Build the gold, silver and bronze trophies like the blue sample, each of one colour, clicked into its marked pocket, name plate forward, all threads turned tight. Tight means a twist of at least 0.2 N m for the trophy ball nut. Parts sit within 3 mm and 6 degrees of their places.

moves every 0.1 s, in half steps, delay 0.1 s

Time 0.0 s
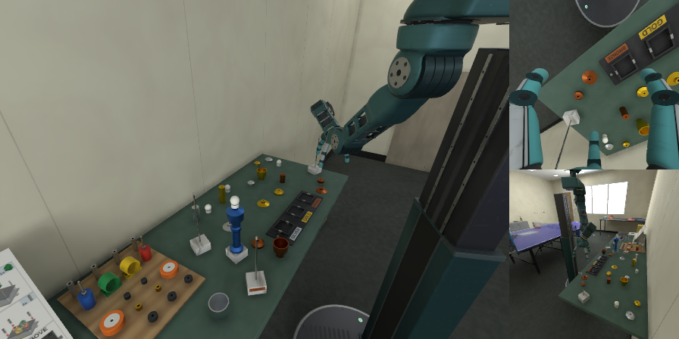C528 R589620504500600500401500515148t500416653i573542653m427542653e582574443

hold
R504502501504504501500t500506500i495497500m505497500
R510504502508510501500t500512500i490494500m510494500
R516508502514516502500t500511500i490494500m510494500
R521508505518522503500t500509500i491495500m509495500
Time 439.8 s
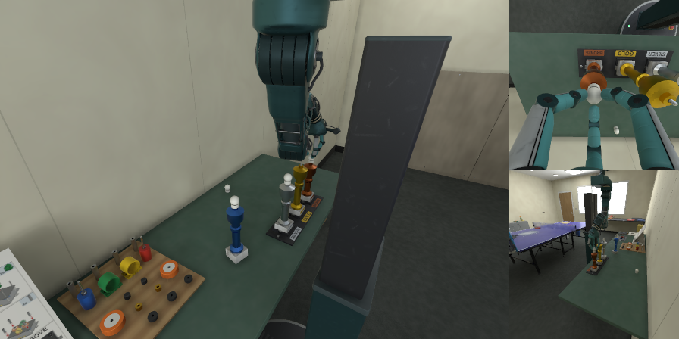C528 R566607492500600500418500443024t500480652i518510653m483510652e532571423

R500498498502432500500
hold
R500502500500496500500
R500502502
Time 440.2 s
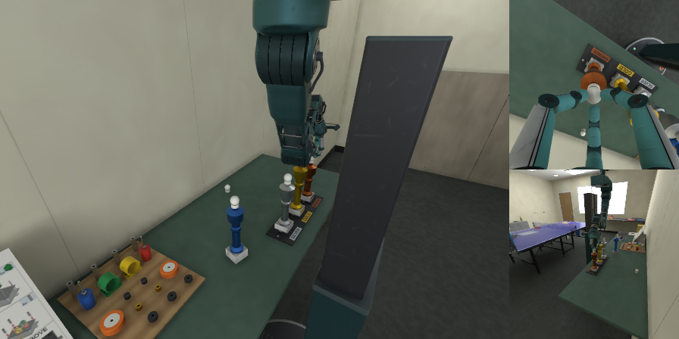C528 R566607491500600500447500415023t500481652i517510652m483510652e534573419

hold
R500502500
R500514498
R500524498500508500500
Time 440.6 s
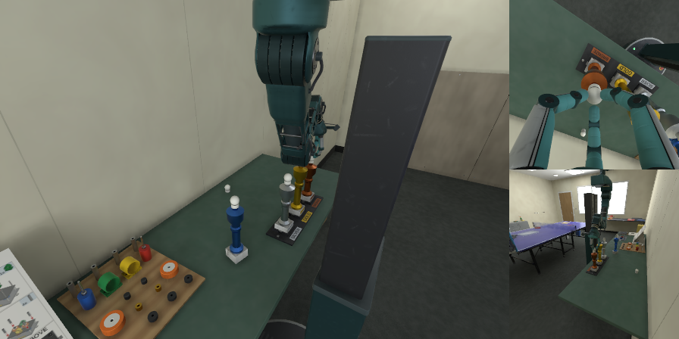C528 R566608492500600500447500415023t500481652i517510652m483510652e534573419

R500520498500546500500
R498512500500586500500t500500501i500500501m501499500
R498506500498608500500i499499501m503498500
R500506500498614500500t500502500m505497499
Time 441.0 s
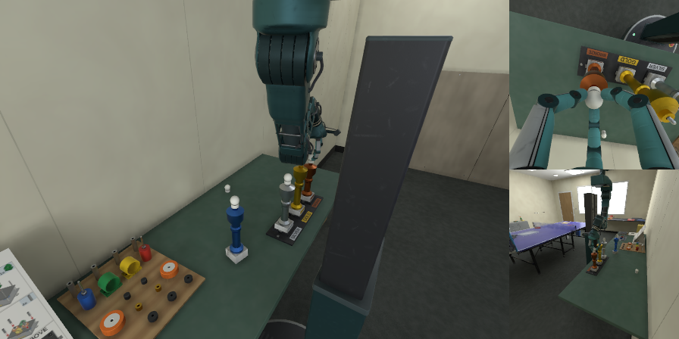C528 R566611491500600501418500443026t500479653i518511653m481511653e532573420

R500504500498614500500t500504499i496498500m506497499
R500504500498614500500t500506498i495497498m507496498
R500504500498614500500t500507497i494496497m507496497
R500502500498606500500
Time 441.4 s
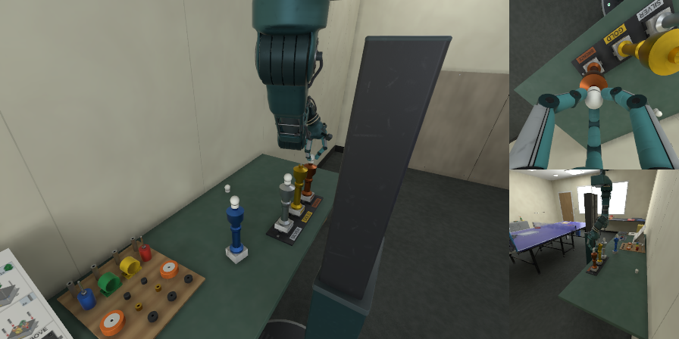C528 R566611492499600501405499530025t500479653i518510654m482510653e532561434

R500488500498570498500
R500476500498520500500t500502499i499499499m501500499
R500478500500460500500t500502499i498499498
R498490498500414500500t500501499i498499498m499500499
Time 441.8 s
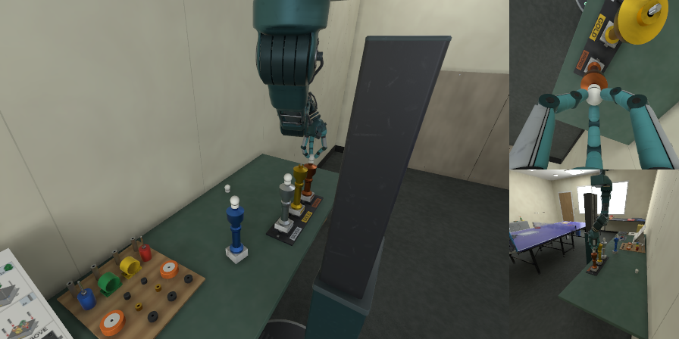C528 R566608492500600500412500547021t500481652i517510652m484509652e533558437

R499498496500392500500m499500500
R500500498500388500500t500499500i501500500
R502500498500388500500t500499501i501501501
R500502498500388500500
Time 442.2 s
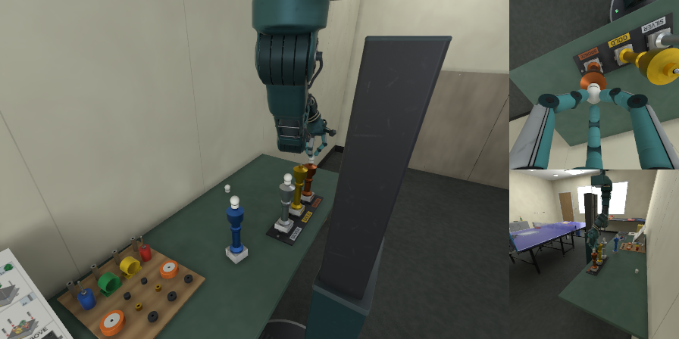C528 R565607492500600500402499481021t500481652i516509651m483510652e532566429

R500500498500386500500
R500502498502394498500
R502514500502434498500
R500526498500482500500
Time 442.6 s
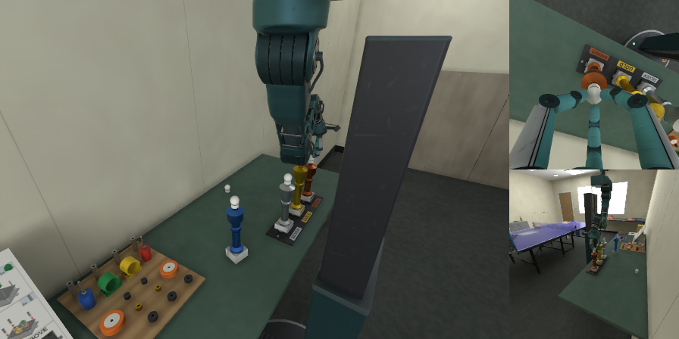C528 R566608492501600500445501417023t500481653i517510652m483510652e534573419

R500520500500540502500
R498512500500586502500m500500501
R498508500498610500500t500501499i499500501m502499501
R500506500498616500500t500502499
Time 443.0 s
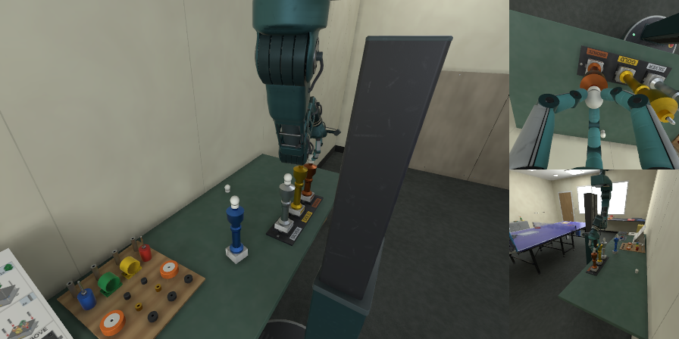C528 R566610491499600501418500443025t500479653i518510653m481511653e532573420

R500504500498616500500t500503498i497498500m504497499
R500504500498616500500t500504498i496498499m505497498
R500504500498616498500t500505498i494497497m506496496
R500502498498608498500
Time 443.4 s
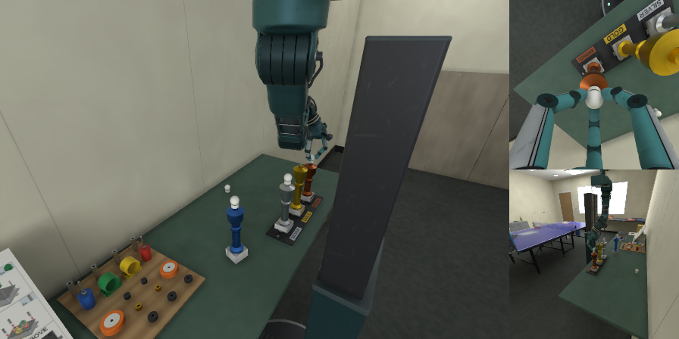C528 R566611492499600501402499520025t500479652i519511654m482510653e532564430

R500488498498570498500
R500476500498522500500
R500478500498460500500
R498490498500414500500t500499501i499500500m498501501
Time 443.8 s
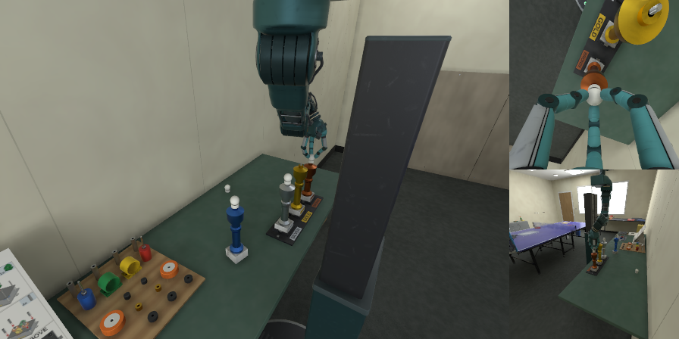C528 R566608492500600500416500554019t500482651i517510652m486508651e534556438

R499498496500392500500i502501501
R498500498500388500500i504502501
R502500498500388498500i502501501
R502502498500388498500
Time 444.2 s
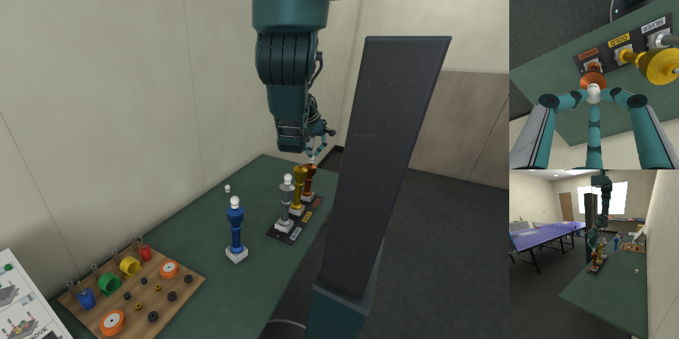C528 R565607492500600500402499480023t500480653i518510653m483510652e532566429

R502500498500388500500i499500500
R500502500500394500500
R500512500502434500500
R500526498502482500500
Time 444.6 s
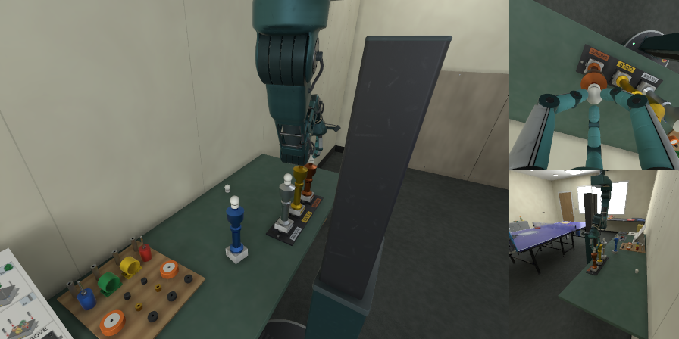C528 R566608492501600500443500418023t500480653i517510653m483510652e533573420

R500522498500540500500
R498512498498586500500
R498506500498610502500t500502499i498499499m503498500
R500504500500614500500t500503499m504497500
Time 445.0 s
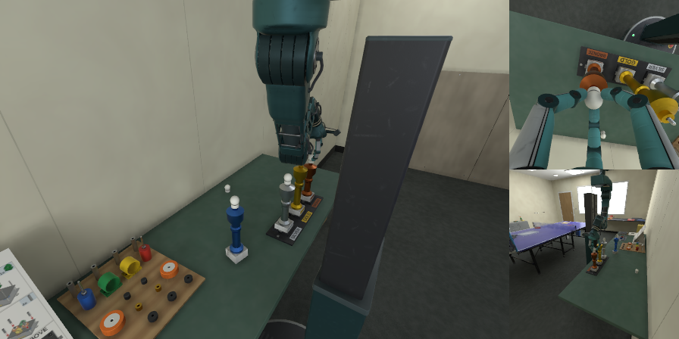C528 R566611491500600500418500443026t500479653i518510653m481511653e532573420

R500504500500616500500t500505498i497498498m506497499
R500504500498616500500t500506498i496497498m507496498
R500504500498616500500i495497497m507496497
R500502500496608497500
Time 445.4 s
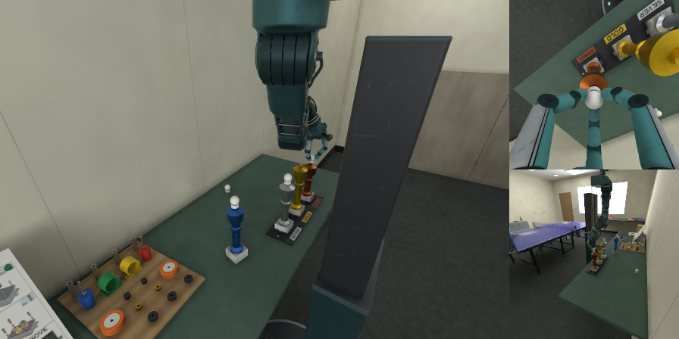C528 R566611491499600501402499520025t500480653i518510653m482510653e532565430

R500488500496570497500
R500478500498522500500
R500478500500462500500
R498488498500414500500t500499500i500500502m498501500
